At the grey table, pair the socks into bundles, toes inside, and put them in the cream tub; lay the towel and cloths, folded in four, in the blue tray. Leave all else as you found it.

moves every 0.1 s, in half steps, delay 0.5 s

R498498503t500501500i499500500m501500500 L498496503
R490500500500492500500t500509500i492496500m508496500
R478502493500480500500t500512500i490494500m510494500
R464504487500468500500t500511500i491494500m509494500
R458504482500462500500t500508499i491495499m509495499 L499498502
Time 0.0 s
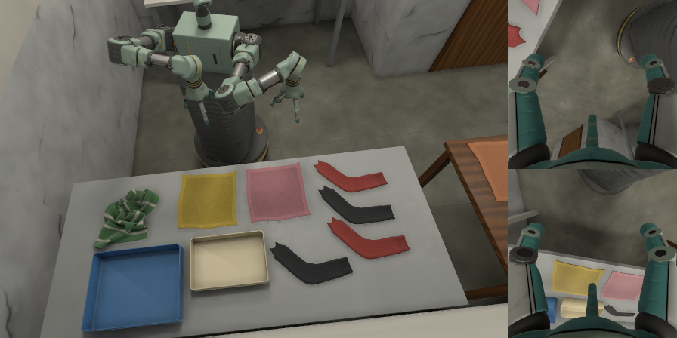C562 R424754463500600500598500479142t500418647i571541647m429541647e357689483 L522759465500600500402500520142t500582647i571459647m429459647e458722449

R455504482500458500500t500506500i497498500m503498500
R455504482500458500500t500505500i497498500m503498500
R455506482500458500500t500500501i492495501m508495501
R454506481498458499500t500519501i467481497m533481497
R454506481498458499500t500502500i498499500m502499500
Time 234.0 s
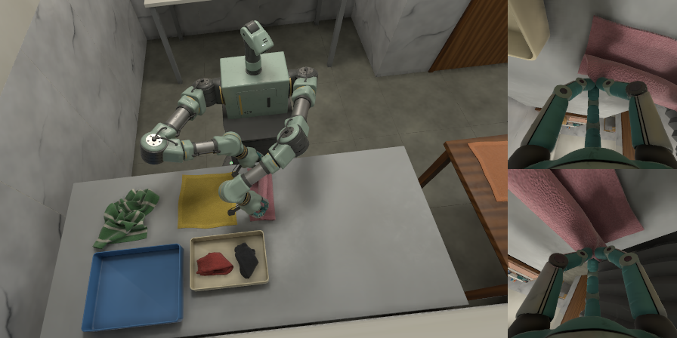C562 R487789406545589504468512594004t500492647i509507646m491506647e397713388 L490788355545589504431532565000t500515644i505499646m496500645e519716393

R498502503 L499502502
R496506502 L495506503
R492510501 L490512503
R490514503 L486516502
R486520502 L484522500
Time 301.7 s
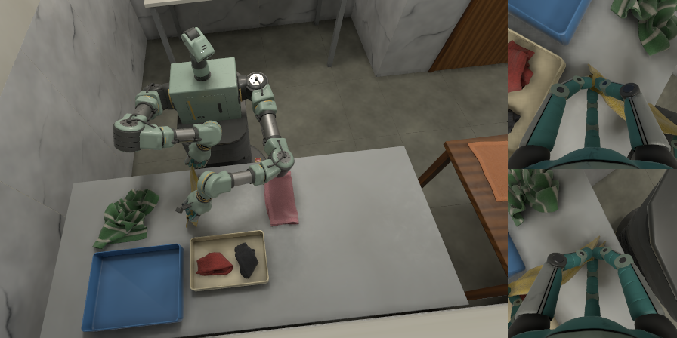C562 R417774403449586495569544557001t500492646i507504648m492505646e389692385 L422774346450586487419460543004t500512647i509498647m491495645e510746387

R548524507 L548524507498500509500
R545526508 L546526506
R542530508 L542530505
R541534507 L539534505
R539536505 L538536507
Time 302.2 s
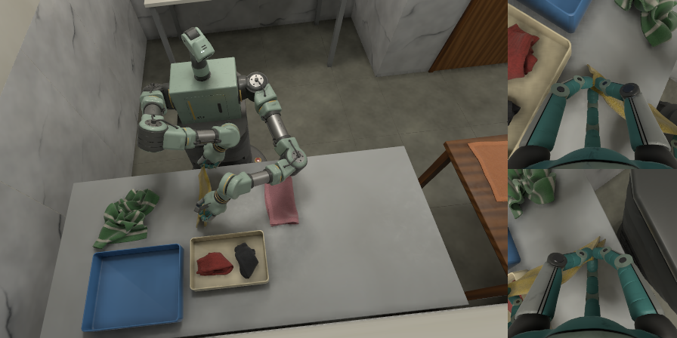C562 R428778404441581495565551556001t500492646i507504648m492505646e406696388 L433778347442581486423452543004t500512647i509499646m492496645e522754393

R536538506 L538538507
R535538504 L536538506
R533538506 L533536506
R532536505500500497500 L532534505501500498500
R529534505499500494500 L529532505501500496500
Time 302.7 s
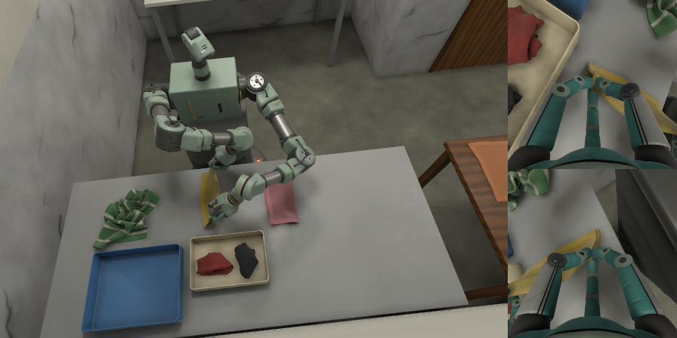C562 R437784405439579495563553556001t500492646i507504648m492505646e417702390 L442784347440579486425450543004t500512647i509499646m492496645e530759398

R528532504501500493500 L529532505501500493500
R526530505502500491500 L528530504501500493500
R528528504500500490500e509534495 L526530505499500492500
R526528505e509546492 L525528504502500491500
R525528504499500492500 L525528504500500490500
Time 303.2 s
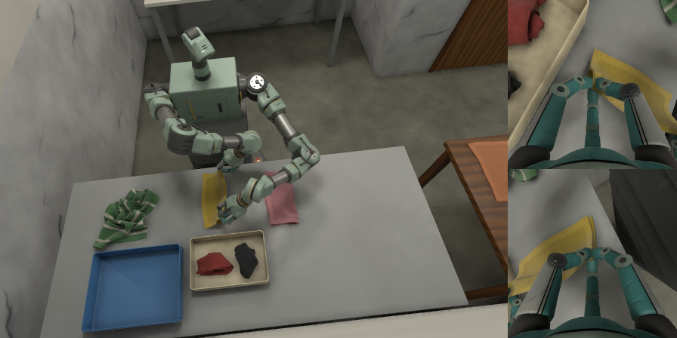C562 R444791406439579495564553556001t500492646i507504648m492505646e423709391 L449791348440579486425450543004t500512647i509499646m492496645e535763403

R522526505501500493500 L522526505
R513518503501500493500 L515518504499500494500
hold
Lm530516476
L499498502501500498500
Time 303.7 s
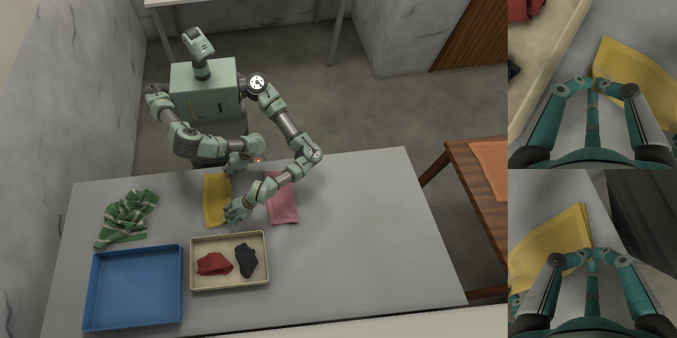C562 R450798406443582495566549556001t500492646i507504648m492505646e426716390 L455798349444582486422454543004t500512647i509499646m492496645e537764405

L499498502
hold
hold
hold
hold
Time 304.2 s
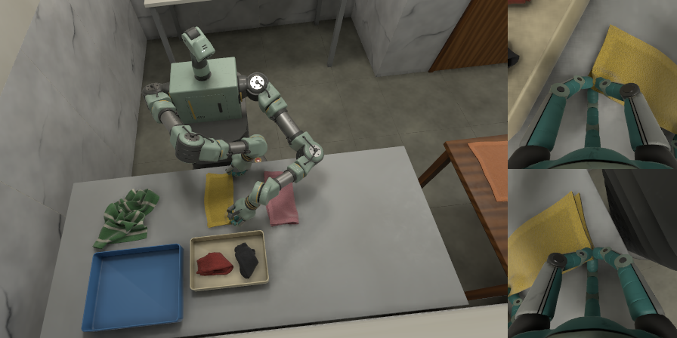C562 R453801406446584495568547556001t500492646i507504648m492505646e426718389 L458801349447583486421456543004t500512647i509499646m492496645e538764406

R496498502 L496496502
hold
hold
L496498502
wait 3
Rt500522486i471482474m526485478 L499496502500500497500t500476484i470513476m526514479
R497498500500500497500t500506494i488492488m511493491 Lt500491493i486504490m511505492
R497496500501500496500t500487499i509505497m492505499 L499496502499500494500t500509498i507492498m491494500
R496496502501500493500t500480501i517510499m484509501 L498496503499500494500t500516500i515487500m484490502
